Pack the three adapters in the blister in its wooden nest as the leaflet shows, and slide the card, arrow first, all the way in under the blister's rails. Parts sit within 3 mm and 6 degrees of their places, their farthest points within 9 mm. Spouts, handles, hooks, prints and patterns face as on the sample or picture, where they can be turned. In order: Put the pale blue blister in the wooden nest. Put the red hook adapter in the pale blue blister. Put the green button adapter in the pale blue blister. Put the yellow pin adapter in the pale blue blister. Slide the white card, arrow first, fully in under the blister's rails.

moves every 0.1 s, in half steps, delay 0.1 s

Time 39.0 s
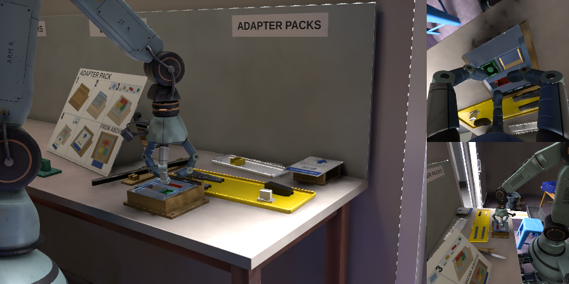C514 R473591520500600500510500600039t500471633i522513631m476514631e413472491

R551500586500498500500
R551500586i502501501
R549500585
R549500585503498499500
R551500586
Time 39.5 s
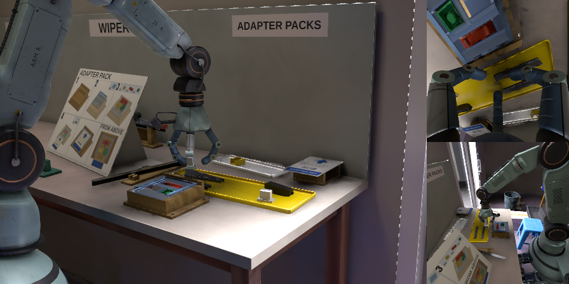C514 R486590542500600499508501600044t500470633i526515633m474515632e428478502

R552500587
R551500586501498498500
R550500588
R549500585503498499500
R549500585
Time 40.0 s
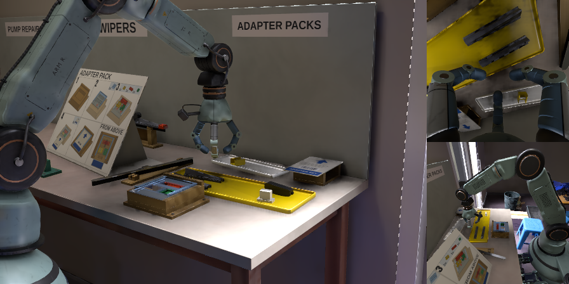C514 R500590567500600499507501600044t500470633i526515633m474515632e441489516

R551500586
R550502583501498498500
R546512577
R537522564
R523528539
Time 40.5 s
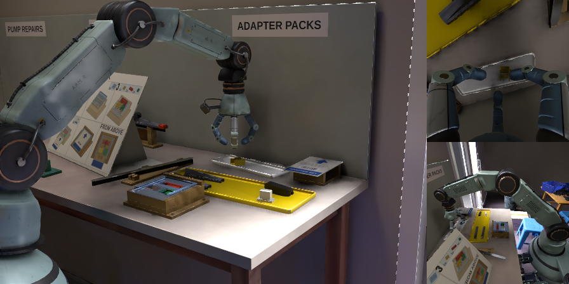C514 R512591587500600499505501600044t500470633i526515633m474515632e452507531

R510528516
R503518504
hold
R500500500
hold
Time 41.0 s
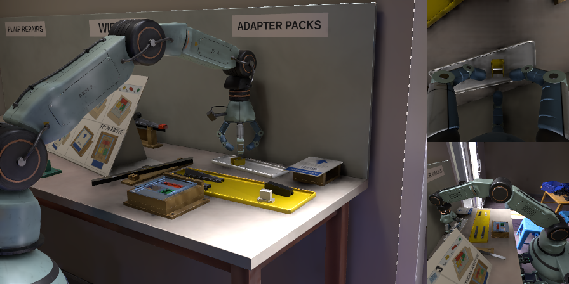C514 R516597594500600500505500600044t500470633i526515633m474515632e456515535

R500502500
R500514500500498500500
R500526500
R500530500500496500500
R500528500
R500518500
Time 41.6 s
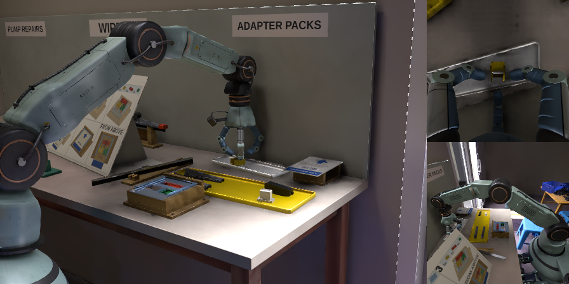C514 R516602594500600500503500600044t500470633i526515633m474515632e456516535

hold
hold
hold
Rt500512500i490494500m510494500
Rt500503499i497498499m502498499
Rt500504498i495497497m504497497
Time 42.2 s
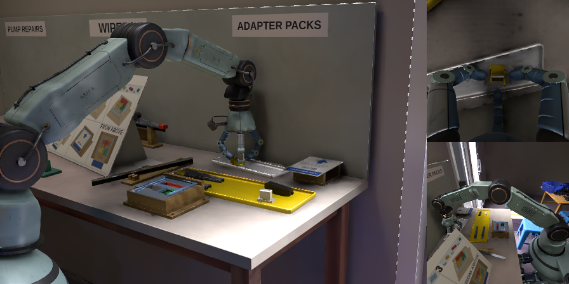C514 R516604594500600500503500600040t500472633i524514633m476514633e456517535

Rt500503498i496498497m504498497
Rt500503501i497498501m503499501
Rt500502501m502499502
Rt500497501i503501501m502499502
Rt500500499i500499499m500500501
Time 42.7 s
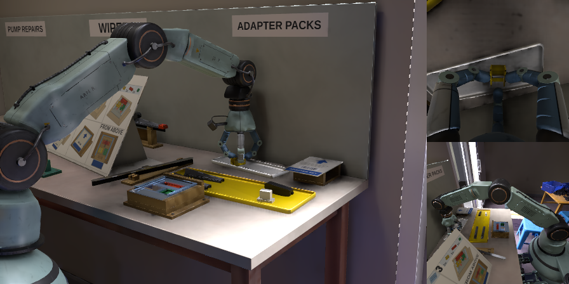C514 R516604594500600500503500600028t500477632i519512632m481511632e456517535

Rt500503499i496497498m502499498
Rt500505499i494497498m503498498
Rm503498498
Ri496496498
Rt500503498i497495498
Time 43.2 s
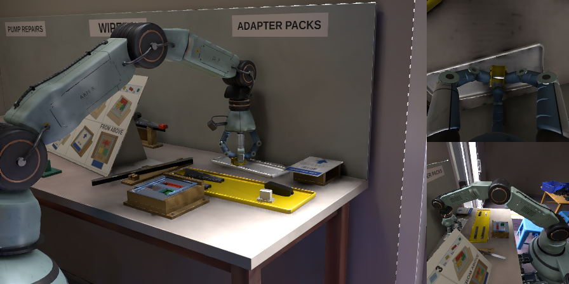C514 R516604594500600500503500600025t500478632i517513632m484509631e456517535

hold
hold
R500482500
R499460497
R493436492
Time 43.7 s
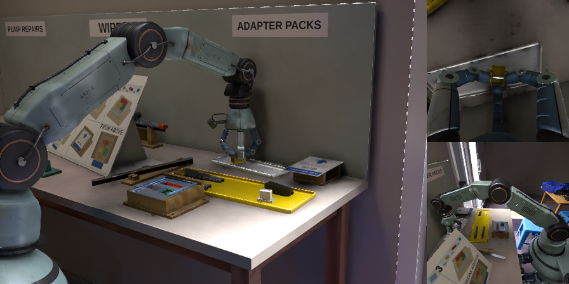C514 R516601594500600500503500600025t500478632i517512632m485509630e456516535

R486426479502506501500
R467446454504520502500i498494498
R449474427503532504500
R441490414503536504500
R441498414503536504500
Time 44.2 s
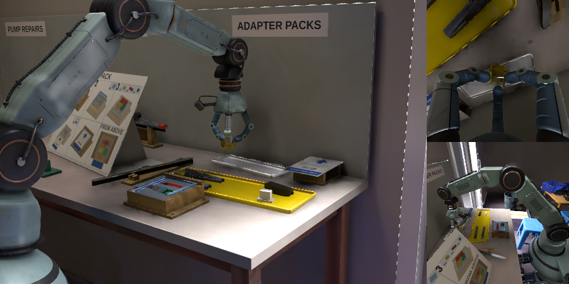C514 R508588582499600502520498598025t500478632i518512632m485508630e449500526

R441500414504534504500
R439500413505534503500
R438500410503536504500
R439502413503536504500
R441502414503534504500
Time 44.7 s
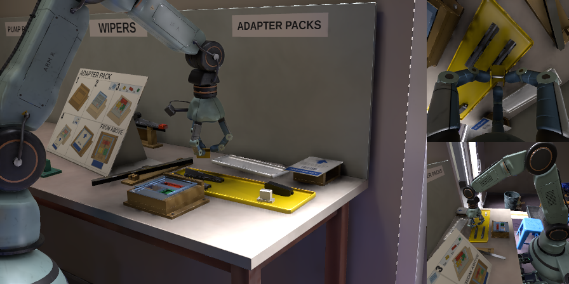C514 R491588558499600507552494586025t500477632i518512633m485508630e434482509

R439500413503534504500
R439500413503536504500
R439500413503536504500
R441500414503534504500
R442502419503534504500
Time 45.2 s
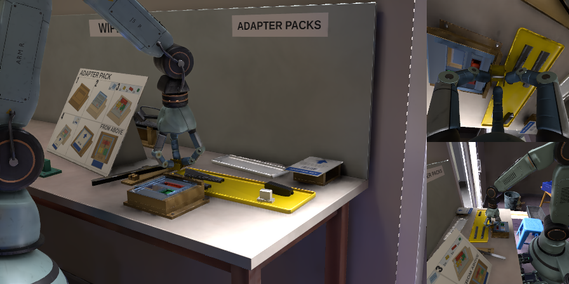C514 R474588535500599512577493563025t500477632i518512633m485508630e416473494

R448506429503530504500
R462510447503524504500
R478518469
R489524486499504502500
R498518495
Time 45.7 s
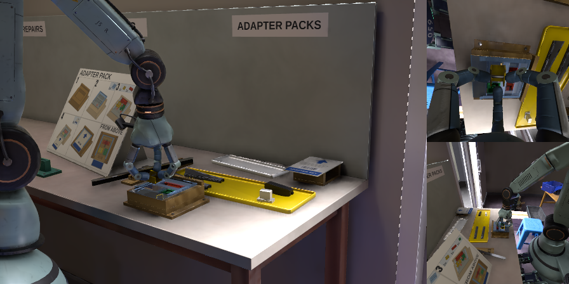C514 R464591520501599515589493546025t500477632i518512633m485508630e403470487

hold
hold
hold
R502502501499506497500
R503504499499512497500
R501506498
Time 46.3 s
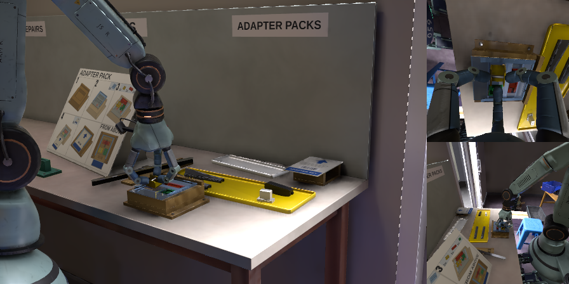C514 R464593519501599514590493544025t500477632i518512633m485508630e404470488

R501508498
R502506496
R501502494
R500504496493502501500
R499508502487502500500
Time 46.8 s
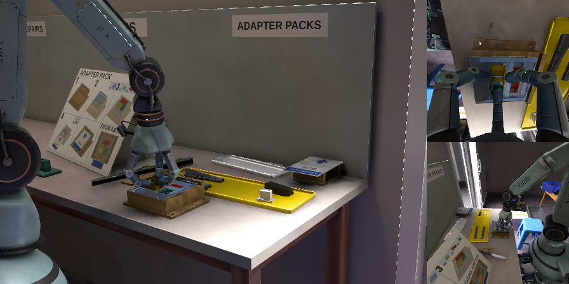C514 R465594519502599514591492541025t500477632i518512633m485508630e405471488

R502514505482500500500
R502514505479500501500
R500508504487502500500
R499502502496500500500
hold
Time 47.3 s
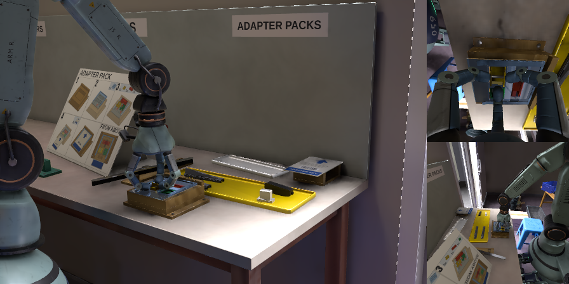C514 R464597519502600500592499540025t500477632i518511632m485508630e410471490

hold
Rt500503499i498496498
Rt500501500i499499500
Rt500499500i501501500m499501500
Rt500496500i503502500m497502500
Rt500494500i505503500m495503500
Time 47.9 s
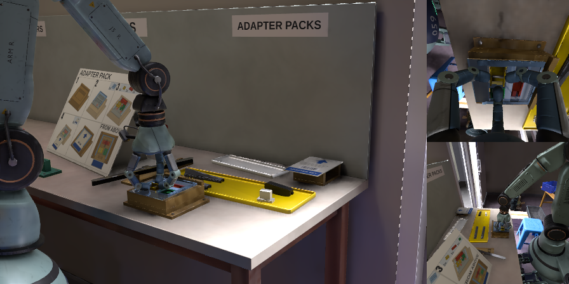C514 R464597519501600500591499541026t500477632i519512632m485509630e410471490

Rt500491500i508504500m491505501
Rt500492501i509504501m492505502
hold
R502498501t500497501i505502500m497502501
R504484500498502499500t500500501i500499500m499500500
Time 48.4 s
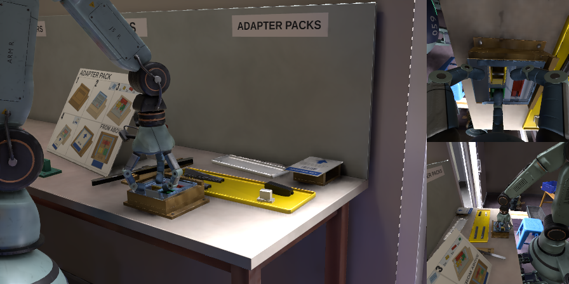C514 R464597519501600500591499541046t500467633i528516632m475515632e410471490

R511468496497504496500t500504500i494497498m503498499
R536460491497510487500t500505499i493496498m504497498
R566460489496518478500t500500499i500500501m499501501
R587464488495522470500t500500499i502501502
R595468485496524469500
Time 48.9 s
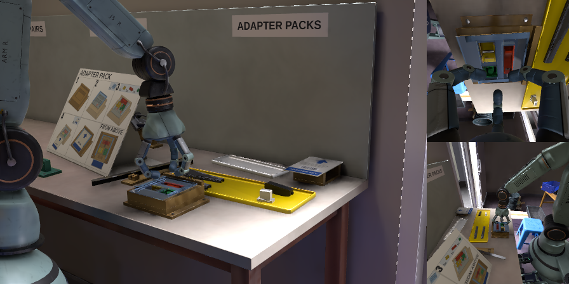C514 R475588517513599496594489531042t500469632i525514632m477514632e407471488

R598470487499522466500t500501500
R600472492500520464500m499500500
R599470494503518463500m499500500
R599468499507516463500
R599468503512514463500
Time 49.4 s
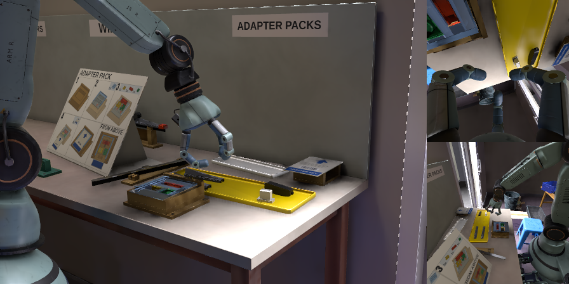C514 R503579515541591492591460513044t500470632i526515633m474515633e411471491

R599468508514512464500
R598468514517508466500
R599468521522506466500
R597472529529502470500
R593476534531498473500
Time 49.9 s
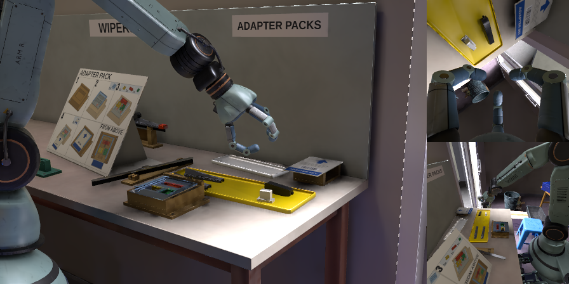C514 R530570519566575501575434495044t500470632i526515633m474515633e419474494

R568486530526496484500
R541498525522496493500
R531498523520496497500
R530498520518494496500
R530498520517494497500
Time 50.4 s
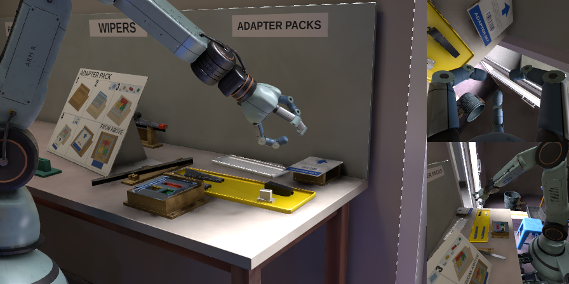C514 R545568527573566518568429482044t500470632i526515633m474515633e429477496

R529506522520494501500
R527522527526490511500
R521538533530488520500
R514550534530486524500
R503564530528486530500
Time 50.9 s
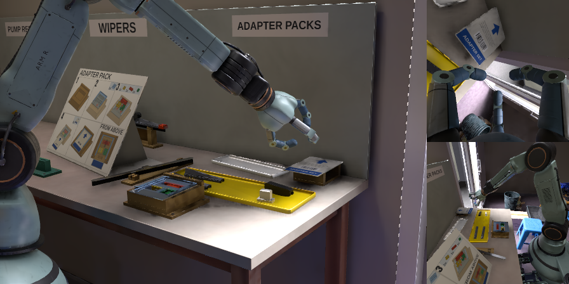C514 R551574535564566539576441473044t500470632i526515633m474515633e439481497

R489572526525486535500
R488562519516490526500
R491544513508494515500
R496522507504496506500
hold
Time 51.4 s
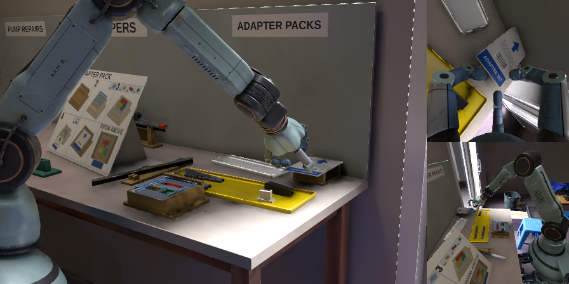C514 R549589541545571555589465473044t500470632i526515633m474515633e453490498

R500500500
hold
R500502500t500505501i496498500m504498500
R499514502t500503500i497498499m503498499
R498528504t500504500i496498500m504498500
R501536507500498500500t500501499i497499499m502499499
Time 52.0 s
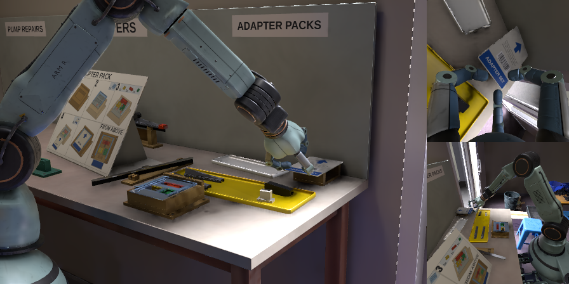C514 R549592541545571555590465473038t500473633i523513633m476513632e454491498

R505538512503498499500t500499500i499500500m500500501
R506534514507498495500t500501499i497498498m503499499
R506524514512500490500t500499500i500499500m500500501
R507512513521500486500t500502500i497498499m503498499
R509502513526500480500t500501501i501501501m500500501
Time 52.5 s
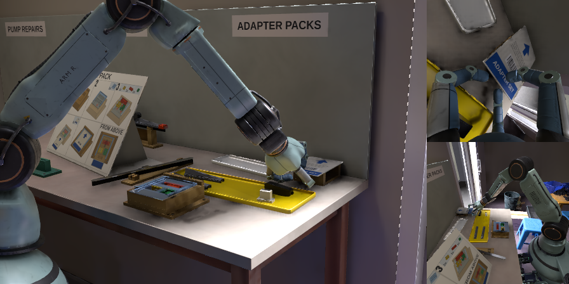C514 R550600545547564560588462471034t500474632i521512632m479513632e460496500

R509498509523500480500i501501501
R507496508519500485500
R503498504511500492500m499500500
R502500501
hold
